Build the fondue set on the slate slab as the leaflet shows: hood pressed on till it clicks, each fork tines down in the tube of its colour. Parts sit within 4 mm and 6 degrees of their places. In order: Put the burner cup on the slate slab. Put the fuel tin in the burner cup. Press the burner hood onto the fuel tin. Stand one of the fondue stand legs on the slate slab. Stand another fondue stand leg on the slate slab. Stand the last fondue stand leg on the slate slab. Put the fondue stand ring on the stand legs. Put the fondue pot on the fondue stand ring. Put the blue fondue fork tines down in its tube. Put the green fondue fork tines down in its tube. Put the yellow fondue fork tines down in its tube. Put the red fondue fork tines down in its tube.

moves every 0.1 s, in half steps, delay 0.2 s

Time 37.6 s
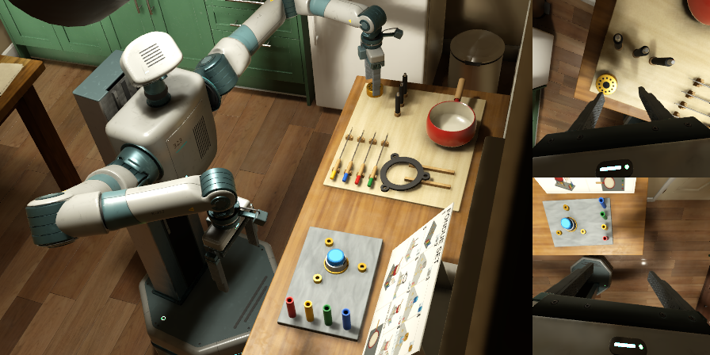C547 R441811470500600500451500413128e356746462 L542877694499600499516499401081e471816743

L502514516
hold
hold
hold
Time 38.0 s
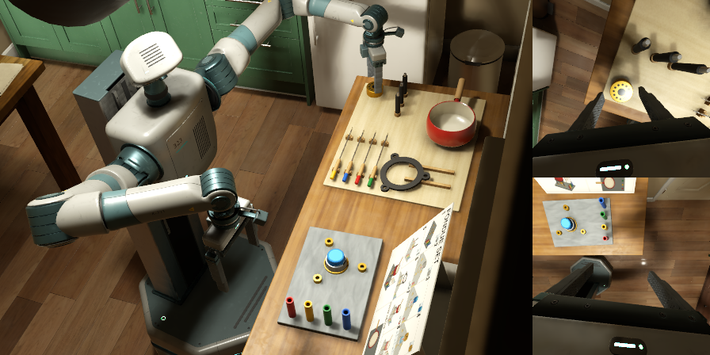C547 R441811470500600500451500413128e356746462 L543882700500600499516499401081e470817743

hold
hold
L496496498
L496496496
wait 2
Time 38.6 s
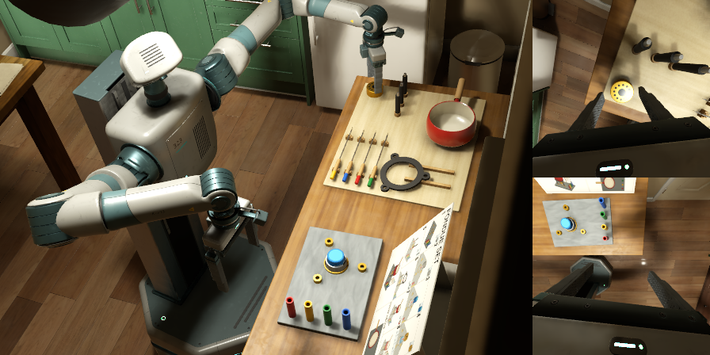C547 R441811470500600500451500413128e356746462 L543882700500600500516500401081e470817743

hold
L498510498
L498520500
L496528500
L498530500
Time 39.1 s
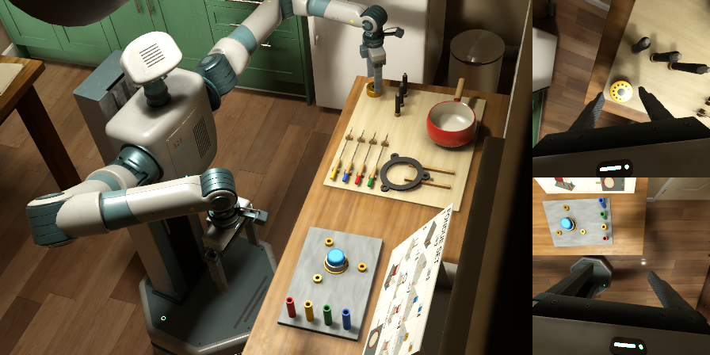C547 R441811470500600500451500413128e356746462 L543882699500600500516500401081e470817743

L498524498
L498520498
hold
hold
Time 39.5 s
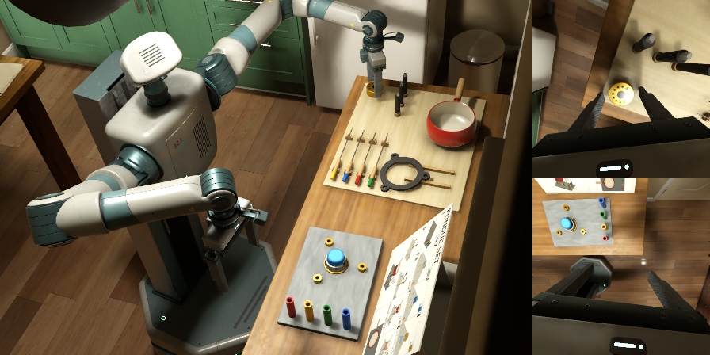C547 R441811470500600500451500413128e356746462 L543887699500600500516500401081e470817743

hold
L498498500500500498460
L498498500500500498460
L498498500500500500460
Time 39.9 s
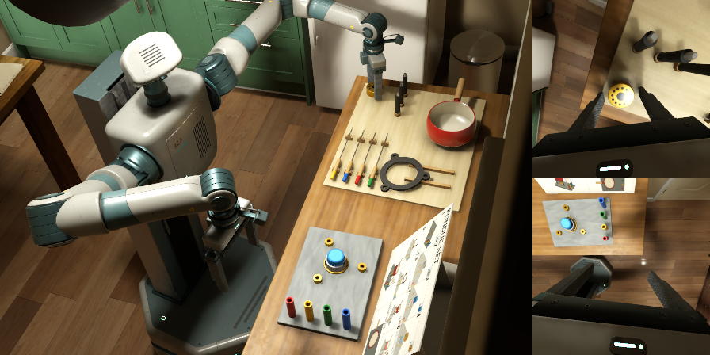C547 R441811470500600500451500413128e356746462 L543888699500600500516500401081e470817743

L498496500500500500490
L498498500500500500490
L498496500500500500490
hold
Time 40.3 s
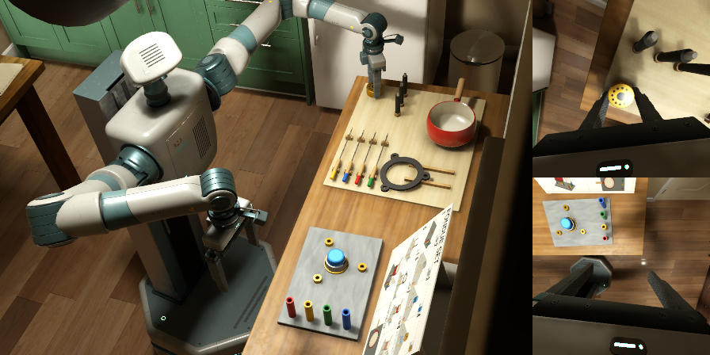C547 R441811470500600500451500413128e356746462 L543888699500600500516500401057e470817743

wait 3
L494480492
L492462480
L484448450
L477444418
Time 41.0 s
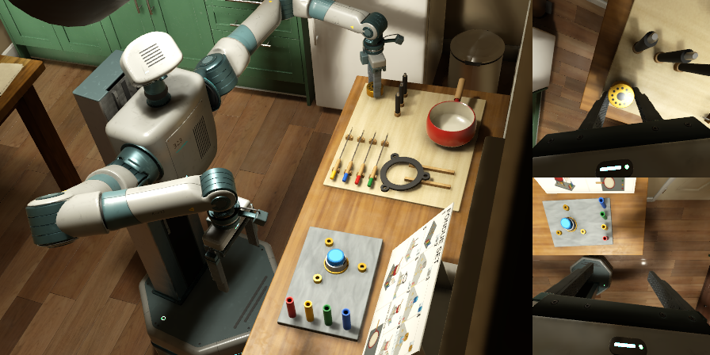C547 R441811470500600500451500413128e356746462 L543887699500600500516500401057e470817743

L469450390
L463456372
L461462364
Re506500500 L459466360e566460453
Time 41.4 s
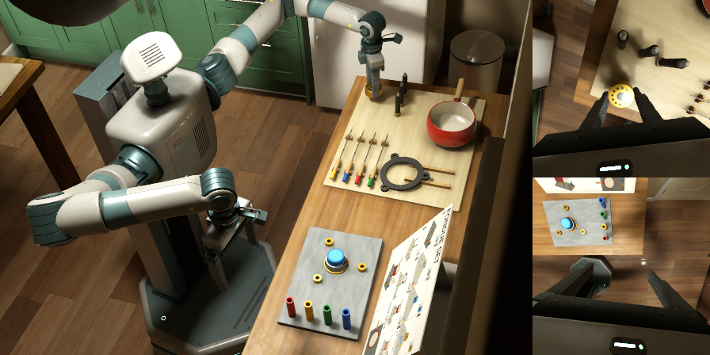C547 R441811470500600500451500413128e356746462 L540880687500600500516500401057e475814740

L459470358e573452443
L459472356
L457474354
L457476356
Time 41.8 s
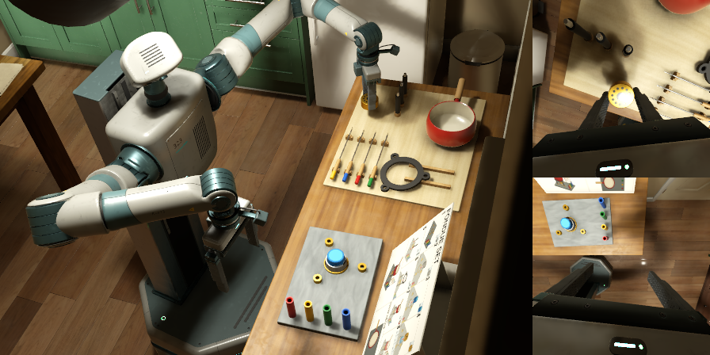C547 R441811470500600500451500413128e356746462 L534875665500600500516500401057e486808732

L457478356e579444411
L459480356
L459482358
L459482356
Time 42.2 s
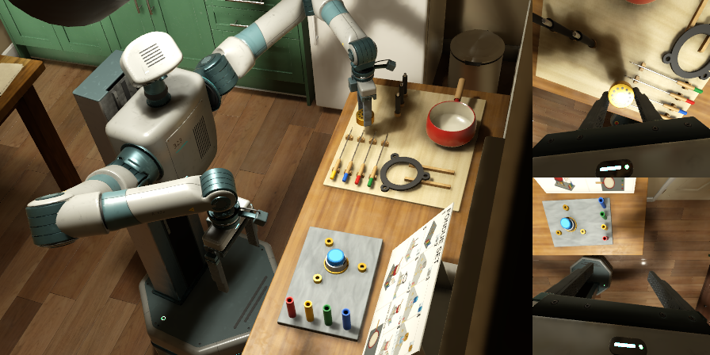C547 R441811470500600500451500413128e356746462 L528871642500600500516500401057e498799719

L459484356
L459486356e565454369
L459486356e559458363
L459486356e551458358
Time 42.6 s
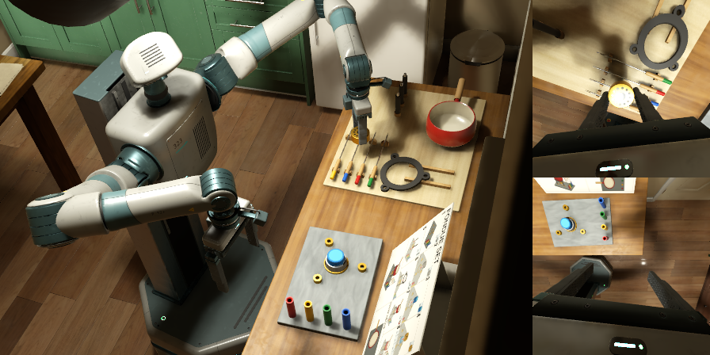C547 R441811470500600500451500413128e356746462 L523869620500600500516500401057e510792700

L459488356e545468354
L459488356e537470352
L459488356e529474350
L459490356e521478350
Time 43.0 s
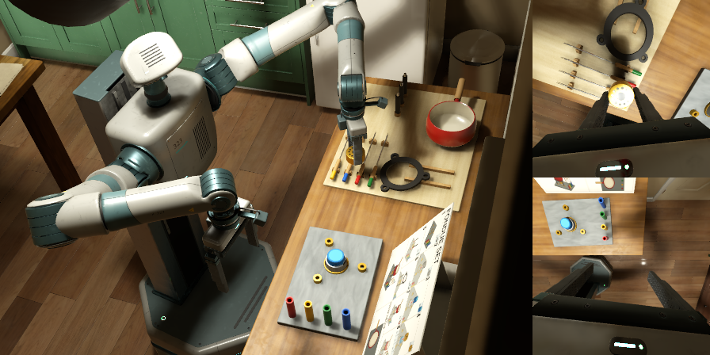C547 R441811470500600500451500413128e356746462 L517867597500600501516501401057e517786678

L459492358e513484350
L459494358e507490352
L459494356e499492350
L459494356
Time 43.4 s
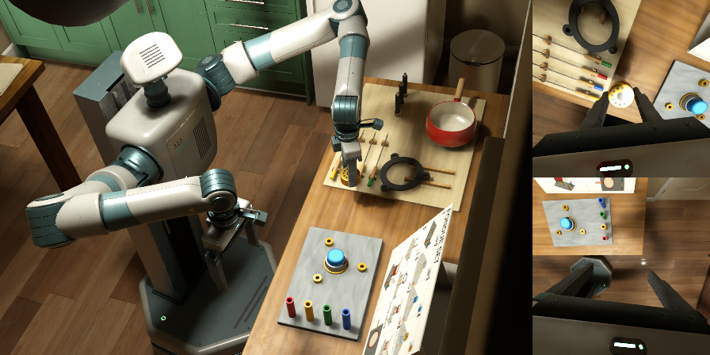C547 R441811470500600500451500413128e356746462 L511866575500600501516501401057e520782654

L459496356
L459500358
L461502358
L461506360
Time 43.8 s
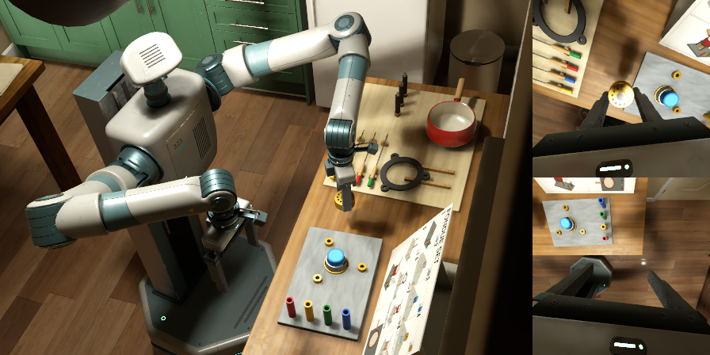C547 R441811470500600500451500413128e356746462 L505866552500600501516501401057e518782631

L463510370
L467516384
L475522412
L483526440
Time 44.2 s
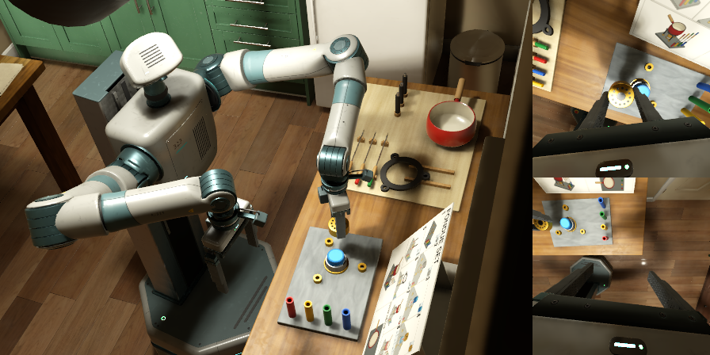C547 R441811470500600500451500413128e356746462 L499867530500600501516501401057e513785610

L490520468
L496510486
hold
hold
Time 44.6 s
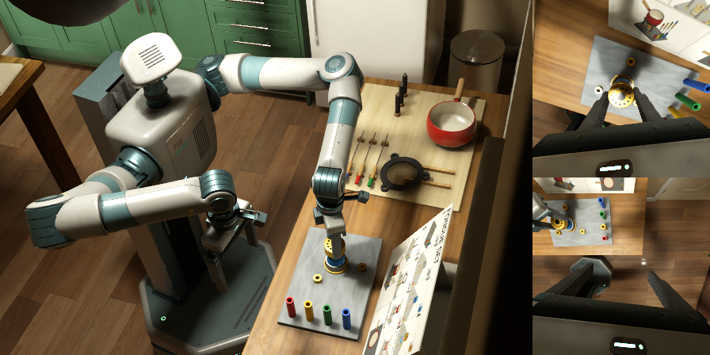C547 R441811470500600500451500413128e356746462 L496871520500600500516500401057e510788602

hold
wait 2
L502498506
hold
hold
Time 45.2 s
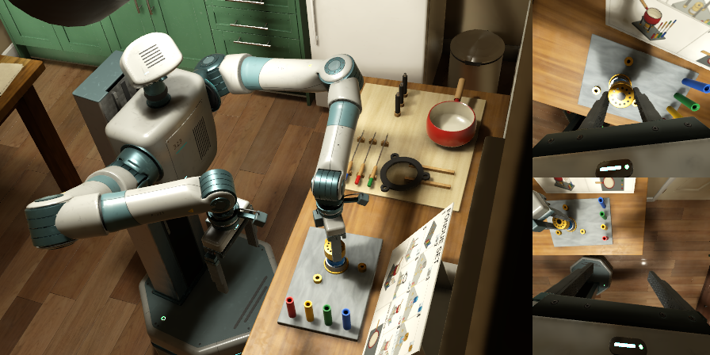C547 R441811470500600500451500413128e356746462 L496871519500600500516500401057e510788602

hold
hold
L498512504
L498526506
L500536506
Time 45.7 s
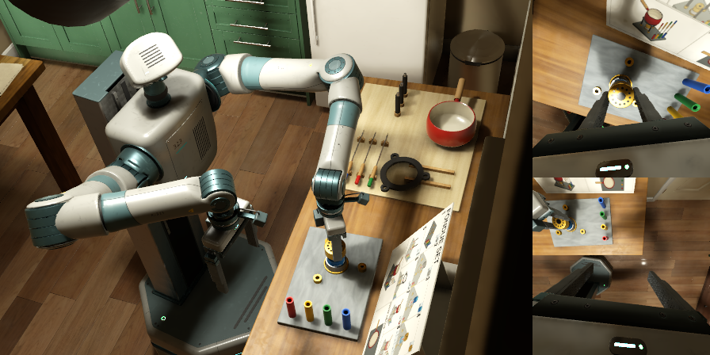C547 R441811470500600500451500413128e356746462 L497871520500600500516500401057e510788603

L500536504
L500532502
L498530502
L498528502
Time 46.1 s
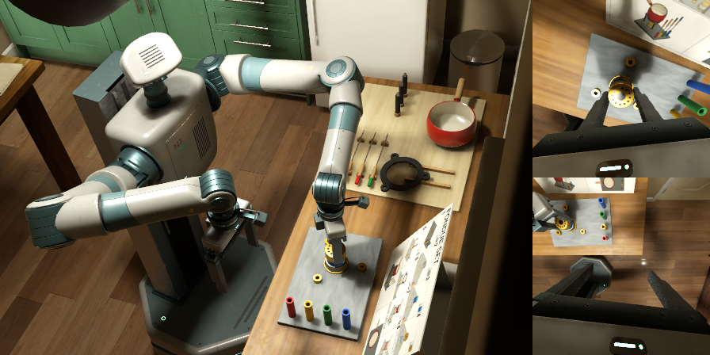C547 R441811470500600500451500413128e356746462 L497876520500600500516500401057e511791602

L498528504
L500524504
L500524504
L500532504e498514490
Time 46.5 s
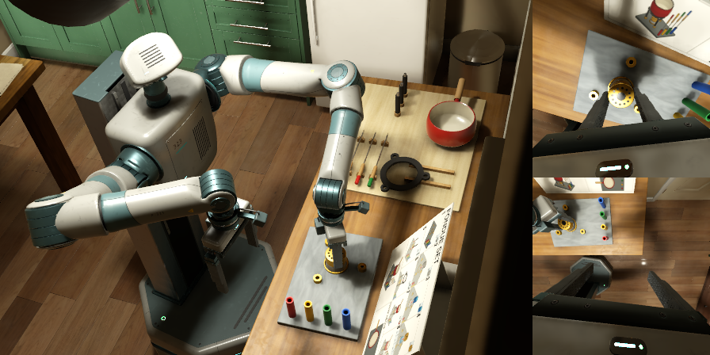C547 R441811470500600500451500413128e356746462 L497880520500600500516500401057e511793602

L500538502e498518490
hold
L500536502
hold
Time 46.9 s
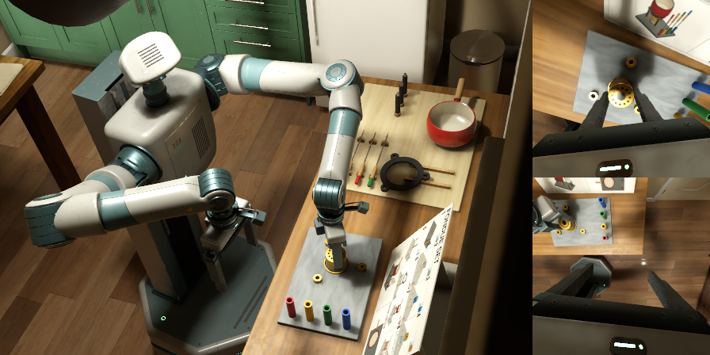C547 R441811470500600500451500413128e356746462 L497881520500600500516499401057e511793601

hold
hold
hold
hold
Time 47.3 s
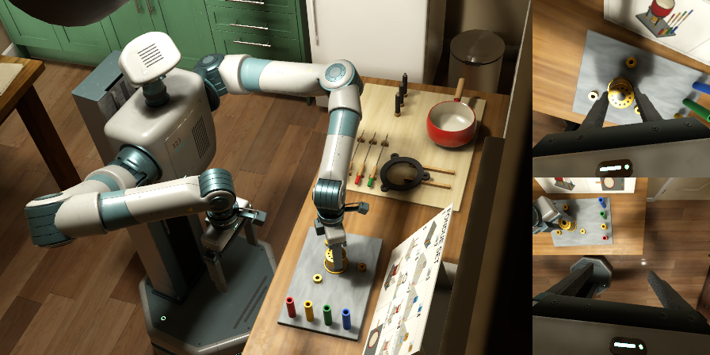C547 R441811470500600500451500413128e357746462 L497881520501600499516499401057e511793601

hold
L500514504
L500498504
L500484504
L500472504
L498470504
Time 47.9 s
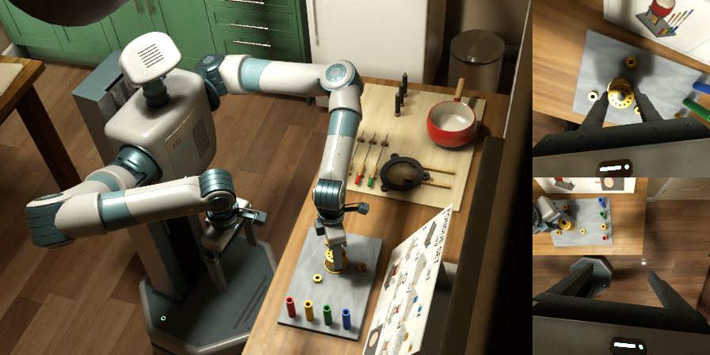C547 R441811470500600500451500413128e356746462 L497881520500600499516499401057e511793602

hold
L496486504
hold
hold
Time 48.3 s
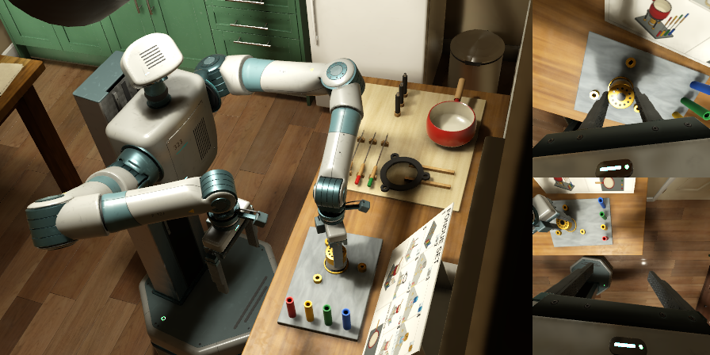C547 R441811470500600500451500413128e356746462 L497878520500600500516500401057e511791602

hold
hold
L498502502
L498510502
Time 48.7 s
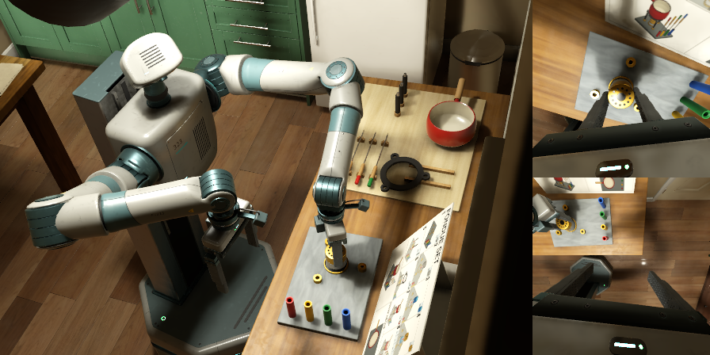C547 R441811470500600500451500413128e356746462 L497878520500600500516500401057e511791602

L498518502
L500522502
hold
hold
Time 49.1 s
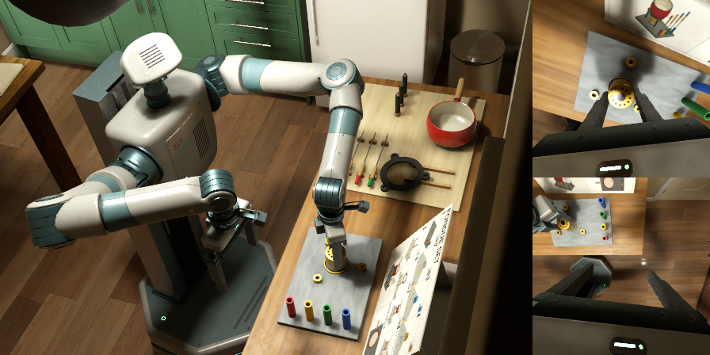C547 R441811470500600500451500413128e356746462 L497880520500600500516500401057e511792602

hold
L498500504
hold
hold
L500500504500500502523
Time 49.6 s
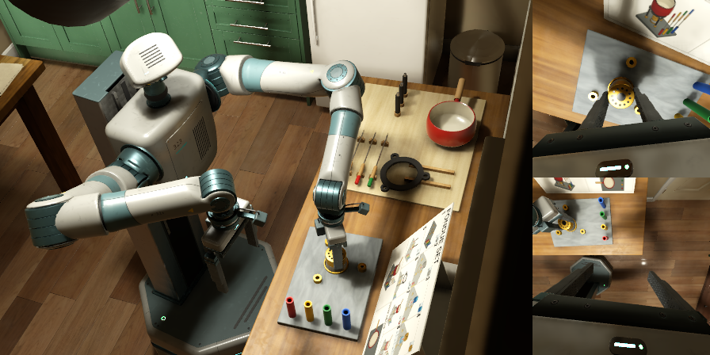C547 R441811470500600500451500413128e356746462 L497881520500600500516500401057e511793602

hold
hold
L500500502
hold
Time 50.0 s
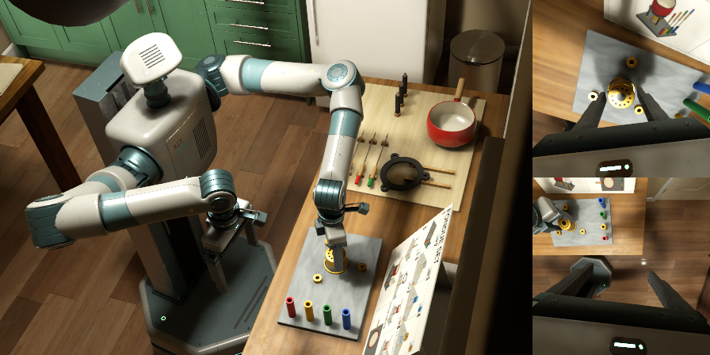C547 R441811470500600500451500413128e356746462 L497882520500600500516500401080e511793602

L498498502
L498498502
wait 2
L500472504
L502446510
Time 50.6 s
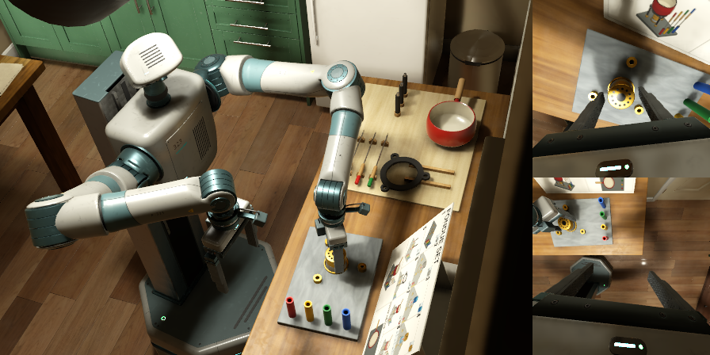C547 R441811470500600500451500413128e356746462 L497882520499600500516500401080e511793602

L512412530
L520398554500500500460
L533396582500500500460
L541408604500500500460
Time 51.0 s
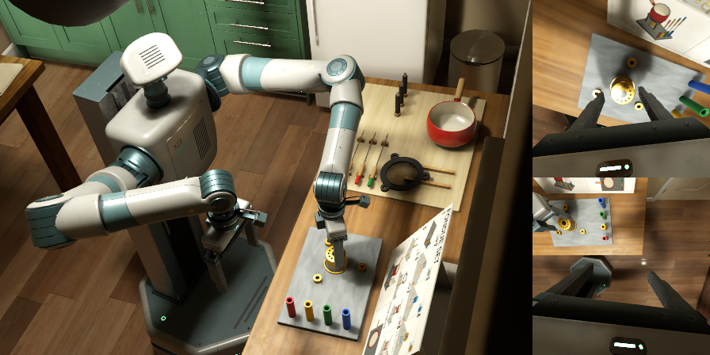C547 R441811470500600500451500413128e356746462 L498871523500600500516500401078e512787606

L549424622500500500489
L555438633
L557450639
L557460639
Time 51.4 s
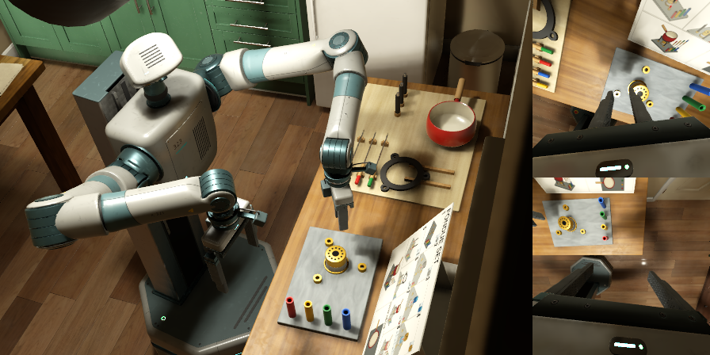C547 R441811470500600500451500413128e356746462 L505859540500600499516499401036e516779625

L557468641e513492636
L557474643e505492636
L557478645e501502638
L559482645e495508636
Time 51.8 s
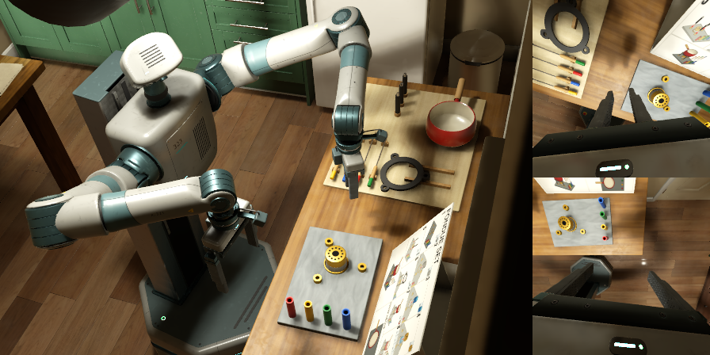C547 R441811470500600500451500413128e356746462 L514853561500600499516499401036e519777647

L559488645
L559490645
L559494645
L559496645
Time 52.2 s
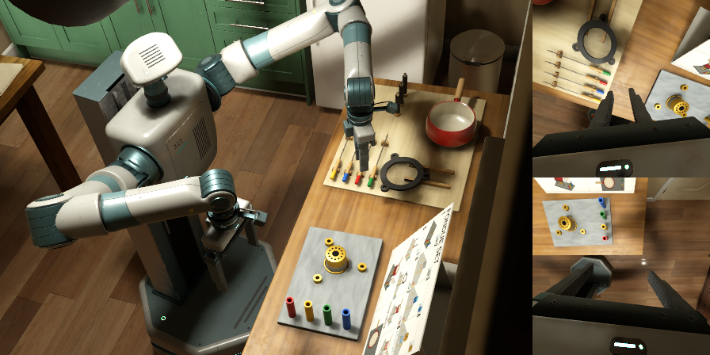C547 R441811470500600500451500413128e356746462 L524851584500600499516499401036e517779669

L559500645
L559502645e467532612
L559504645e463530606
L557506645e459532602
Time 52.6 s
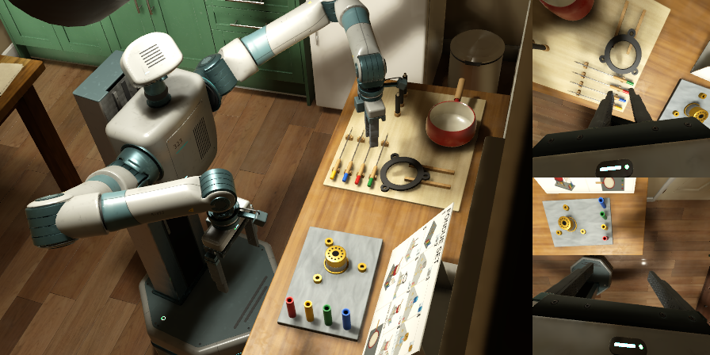C547 R441811470500600500451500413128e356746462 L533851606500600499516499401036e513785690

L557508643e459536594
L557512643e457536588
L559516643
L559518643
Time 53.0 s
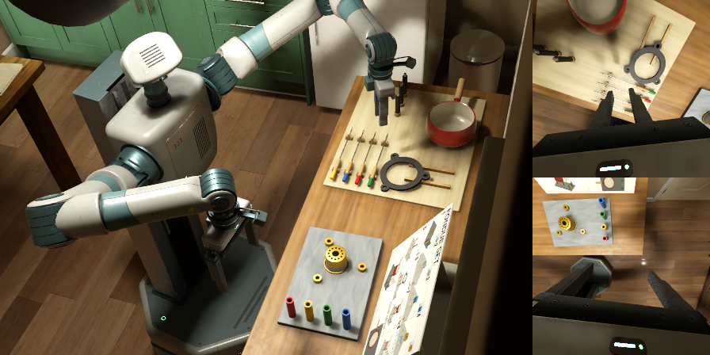C547 R441811470500600500451500413128e356746462 L542852628499600499516499401036e506790706

L557522643
L555526641
L551530630
L547534614
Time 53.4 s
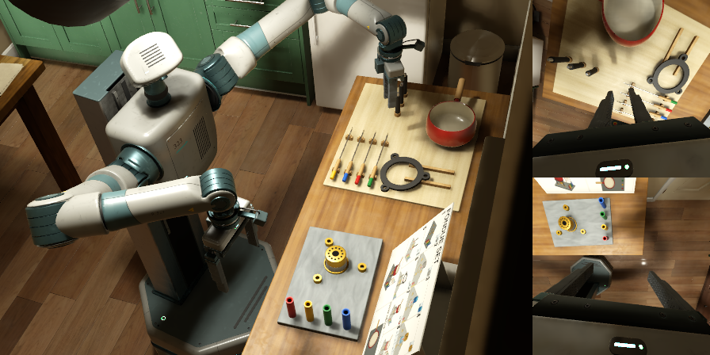C547 R441811470500600500451500413128e356746462 L552855650499600499516499401036e499797717

L535538588
L523538560
L512528534
hold
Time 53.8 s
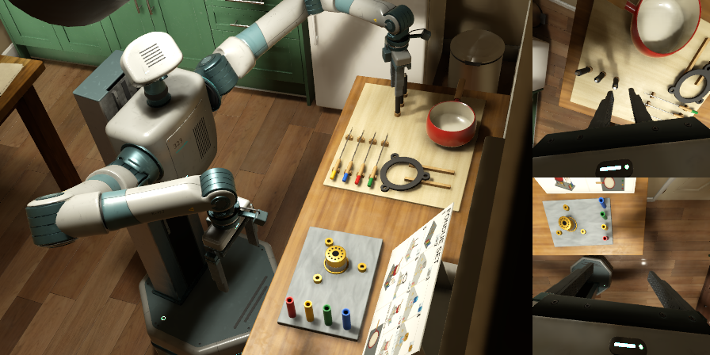C547 R441811470500600500451500413128e356746462 L558861666499600499516499401036e495801723

hold
hold
hold
hold
hold
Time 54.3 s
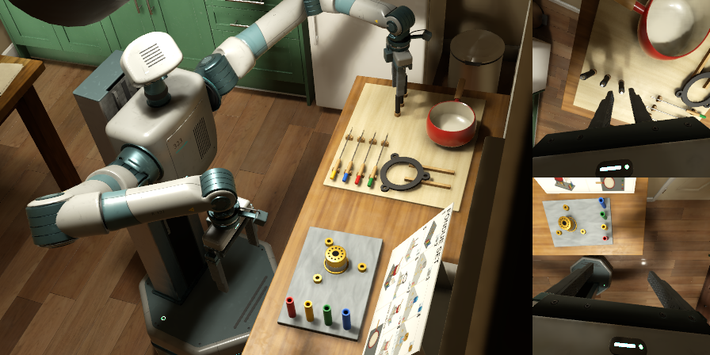C547 R441811470500600500451500413128e356746462 L559864668500600499516499401036e495802724

L496496498
L496496496
hold
hold
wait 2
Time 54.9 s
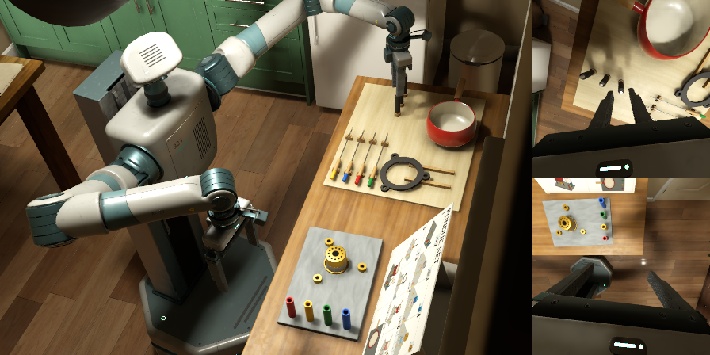C547 R441811470500600500451500413128e356746462 L559864668500600499516499401036e495802724

L498522500e502500498
L498546500e502502498
L498566502e504512498
L498568500e504514498
L498558500
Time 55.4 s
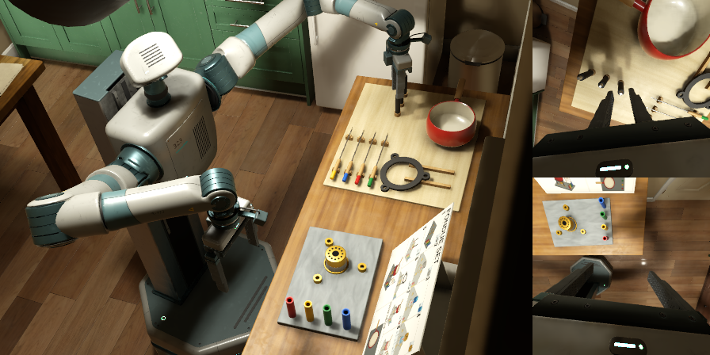C547 R441811470500600500451500413128e356746462 L559869668500600500516500401036e495803724

L496544500
L496526500
hold
hold
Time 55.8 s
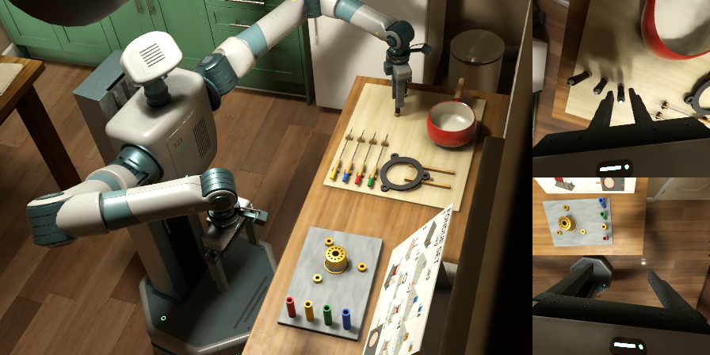C547 R441811470500600500451500413128e356746462 L559877668500600499516500401036e495805724

L498500500500500500464
hold
hold
hold
